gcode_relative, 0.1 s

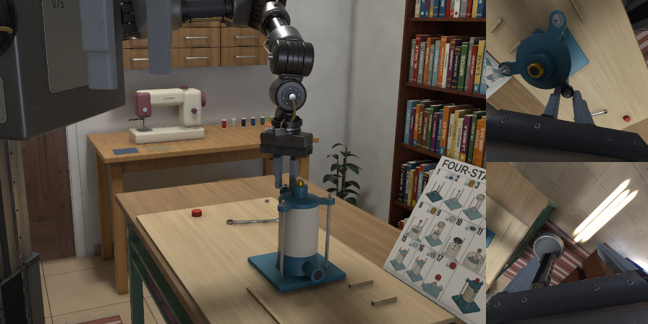R 425 -435 536, 0 0 -100, 0 -100 0, 110. L 456 311 207, 0 1 -100, -97 23 0, 24. Base. Camera 622 -879 579, -21 94 -26, 98 22 0

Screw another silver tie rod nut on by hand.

T2 G91 G1 X-0.3 Y1.9 Z7.1 A0.0 B0.0 C0.2 S23.5
